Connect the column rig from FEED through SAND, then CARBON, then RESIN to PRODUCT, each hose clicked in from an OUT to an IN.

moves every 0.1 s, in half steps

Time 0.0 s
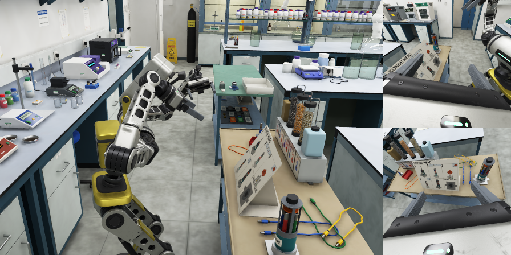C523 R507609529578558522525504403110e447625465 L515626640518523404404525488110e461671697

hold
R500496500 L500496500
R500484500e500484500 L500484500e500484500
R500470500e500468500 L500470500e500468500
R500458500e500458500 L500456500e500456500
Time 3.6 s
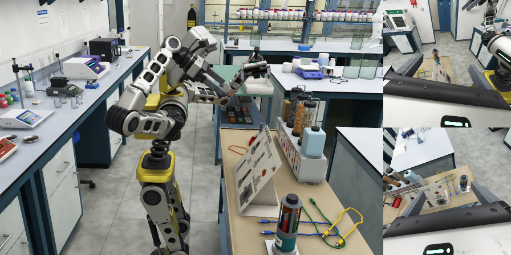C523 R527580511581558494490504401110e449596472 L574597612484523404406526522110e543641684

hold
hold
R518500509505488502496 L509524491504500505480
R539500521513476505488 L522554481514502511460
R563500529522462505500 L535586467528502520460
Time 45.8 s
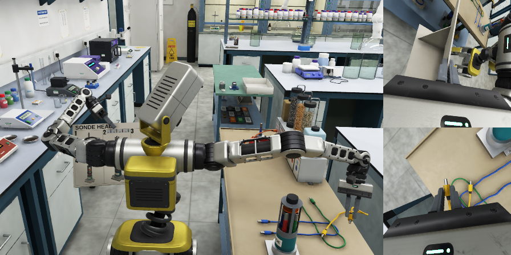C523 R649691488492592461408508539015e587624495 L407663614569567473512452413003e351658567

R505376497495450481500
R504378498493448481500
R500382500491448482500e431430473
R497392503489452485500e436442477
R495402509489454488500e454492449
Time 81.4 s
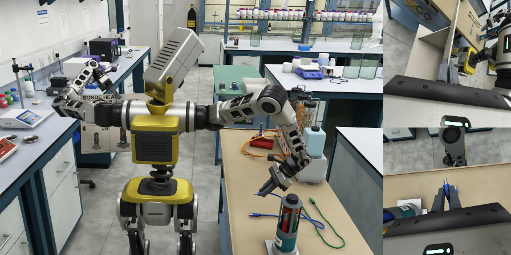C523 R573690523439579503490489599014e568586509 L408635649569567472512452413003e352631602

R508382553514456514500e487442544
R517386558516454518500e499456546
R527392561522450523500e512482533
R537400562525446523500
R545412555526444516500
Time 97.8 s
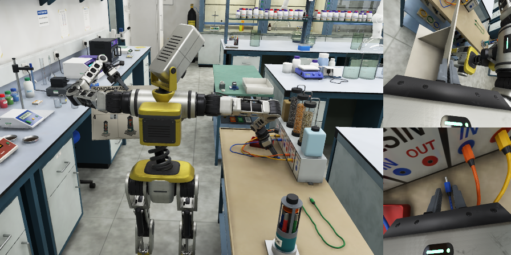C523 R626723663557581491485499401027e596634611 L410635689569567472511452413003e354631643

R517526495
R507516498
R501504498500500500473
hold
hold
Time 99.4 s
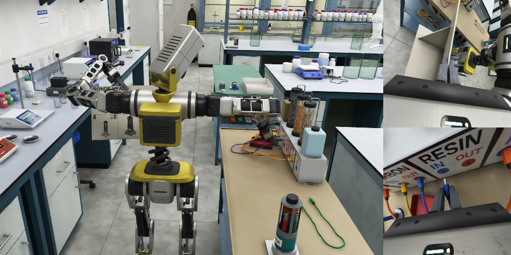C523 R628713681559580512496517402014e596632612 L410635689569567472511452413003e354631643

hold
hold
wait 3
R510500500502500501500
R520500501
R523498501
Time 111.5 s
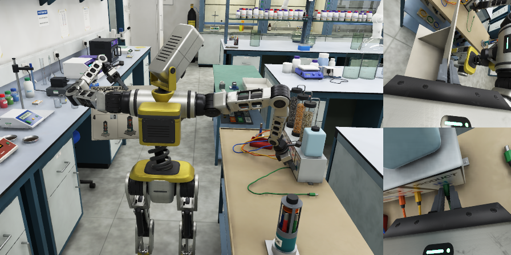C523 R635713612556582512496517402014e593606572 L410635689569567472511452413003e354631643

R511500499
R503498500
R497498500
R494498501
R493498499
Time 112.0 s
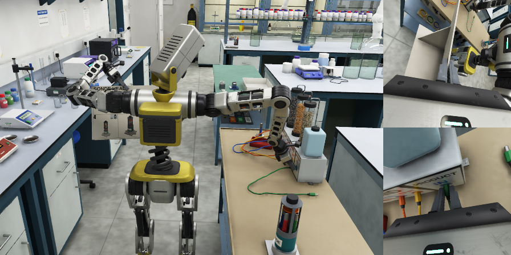C523 R635713612558581512496517402014e593606572 L410635689569567472511452413003e354631643

hold
hold
R497498500500500500513
R498498499500500500515
R490484487497500497500
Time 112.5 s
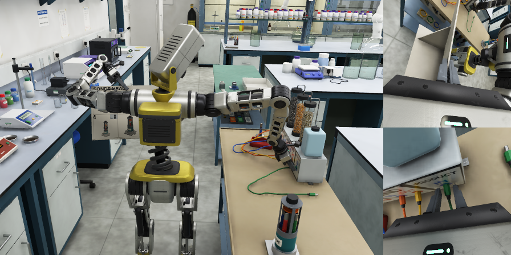C523 R634713612559580512496517402029e593606572 L410635689569567472511452413003e354631643

R481472466494502492503
R476468434487502481500e481482469
R476472409480504474500e482488468
R479492395480500484500
R483514391482498500500
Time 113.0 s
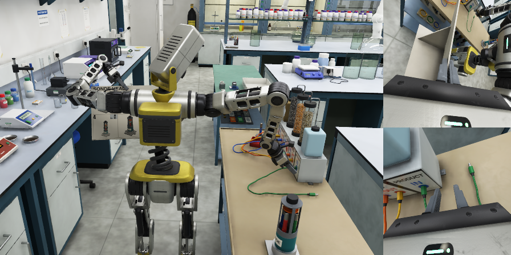C523 R629707591569572500497503400032e589601565 L410635689569567472511452413003e354631643

R489526396489496517500
R495526408498496524500
R502522432501496521500
R504520457500498513500
R504512480498500506500
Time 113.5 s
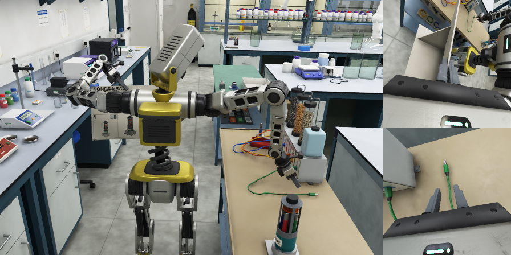C523 R628713573558582500500501400032e585598560 L410635689569567472511452413003e354631643

hold
hold
hold
R526510500
R551520500500502500500
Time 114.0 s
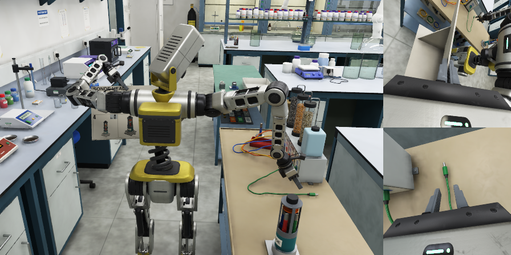C523 R632715572557582500499500400032e586599561 L410635689569567472511452413003e354631643

R566530502
R564534501501504498500e522542518
R552534499e517542511
R538532500
R524530499
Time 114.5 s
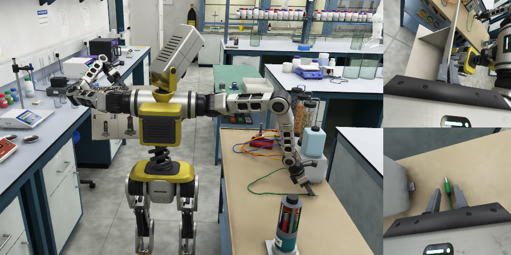C523 R646724572558582499497501400032e592609566 L410635689569567472511452413003e354631643

R516524500
R508514499
R501504498500500500468
hold
hold
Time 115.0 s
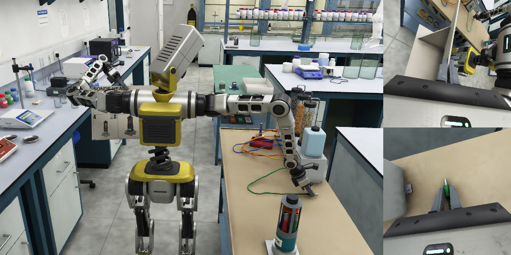C523 R647726572558582499497501400014e593613567 L410635689569567472511452413003e354631643

hold
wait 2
R478488505
R456474513
R439456533
R432446555500498500500
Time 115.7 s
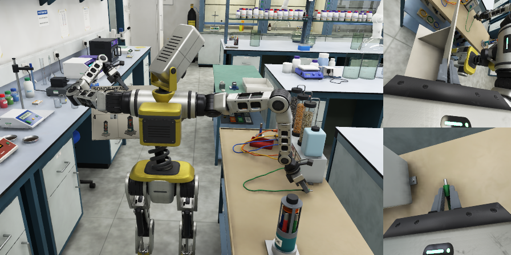C523 R639721575558582499497500400014e591606566 L410635689569567472511452413003e354631643

R435444576
R444446591500498500500e492454519
R455450603e497468523
R464454610502500501500e501480524
R473460615e507494526
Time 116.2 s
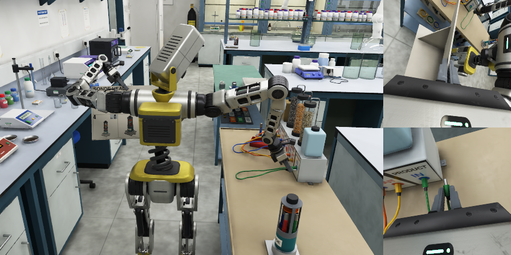C523 R625707600558582499498500400014e590595572 L410635689569567472511452413003e354631643

R479468617504500501500e513512526
R487476621507500501500
R491482625508502499500
R500490627508502499500
R506500626510502500500
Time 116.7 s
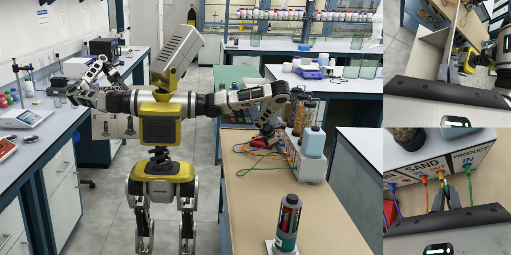C523 R622700632557582503497505400014e595604580 L410635689569567472511452413003e354631643

R513512624511502499500
R519524619513502497500
R525538605513500497500
R525548587511500499500
R519546556508500499500
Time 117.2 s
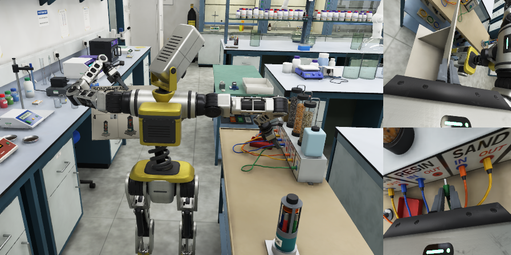C523 R627708662558581510495515401014e599626595 L410635689569567472511452413003e354631643

R512538530
R507520511503498497500
R503506503501498498500
hold
hold
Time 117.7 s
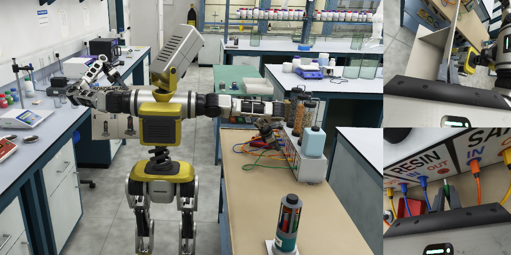C523 R628713666558580512496517402014e599631598 L410635689569567472511452413003e354631643

hold
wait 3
R510500500
R520500501
R520500501
R516498500
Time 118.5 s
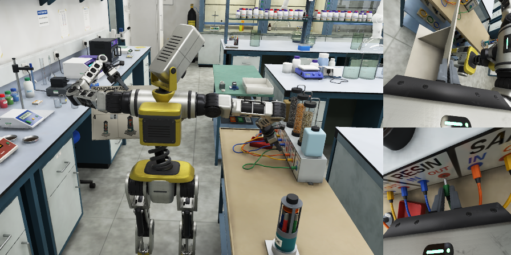C523 R631713666558580512496517402014e599631598 L410635689569567472511452413003e354631643

R513498500
R511500499
R511500499
R514500499
R518500500
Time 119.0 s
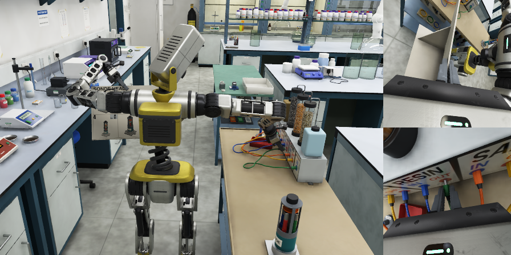C523 R634713666558581512496517402014e599631598 L410635689569567472511452413003e354631643

R523500498
R524500499
R524500499
R527500499
R528500497
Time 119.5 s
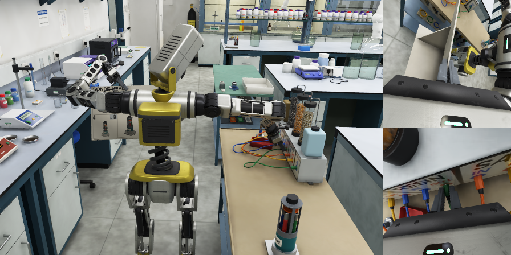C523 R637713666557581512496517402014e599631598 L410635689569567472511452413003e354631643

hold
hold
R511500499
R503500500
R498500499
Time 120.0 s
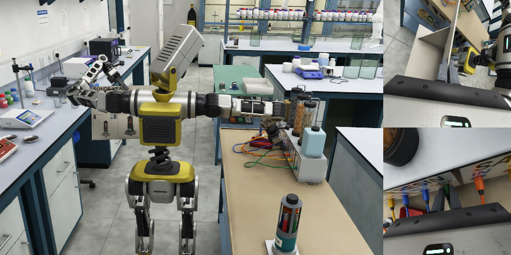C523 R637713666558581512497517402014e599631598 L410635689569567472511452413003e354631643

R496500499500502497500
R494498498
hold
hold
hold
R483482499500500500513
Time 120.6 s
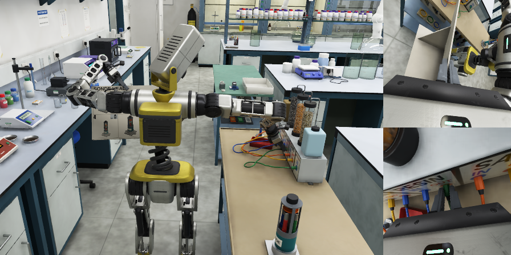C523 R637713666559580512496517402014e599631598 L410635689569567472511452413003e354631643

R469460500498500499500
R447434505496502499500
R436422509
R428420516494498501500
R424416518492496501500
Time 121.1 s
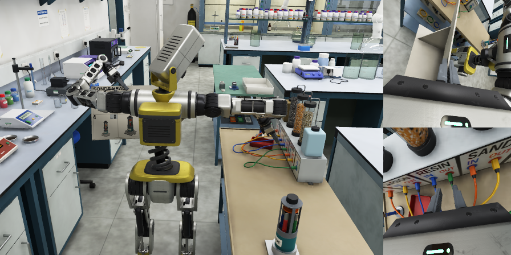C523 R625699667559580510496515401027e599626596 L410635689569567472511452413003e354631643

R421412518487488503500
R418412518486478504500
R418414518485466506500
R416414517484456507500
R416414517488448508500
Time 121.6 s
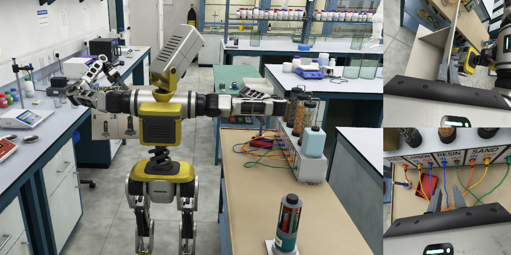C523 R602673672553584513520503402027e599626598 L410635689569567472511452413003e354631643

R418416518491444508500
R424422518495448506500
R431430518497458503500
R449448512499472502500
R467466509499482502500e499502523
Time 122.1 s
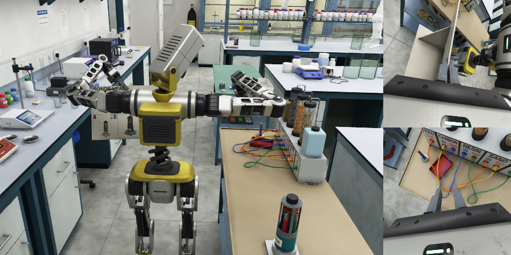C523 R583654677541586529558500419027e598627603 L410635689569567472511452413003e354631643

R483482505
hold
hold
hold
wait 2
B499500497
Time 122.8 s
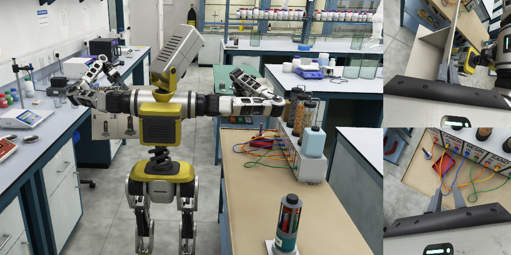C523 R581652677540587530561500421027e598627605 L410635689569567472511452413003e354631643

B499500491
B500500485
B501500479
B500500473
R501500498 B500500466
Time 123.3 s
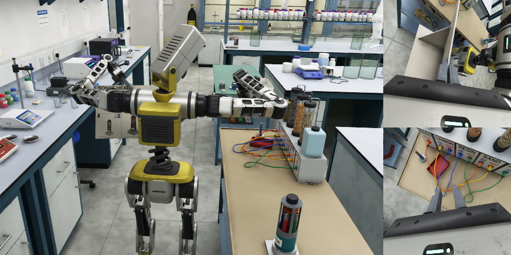C523 R586652670541587528556500417027e599627596 L417635693567567467506452413003e358631650

L501498498 B500500460
B500500455
B500500450
R501500498 L502498501 B500500445
B500500440
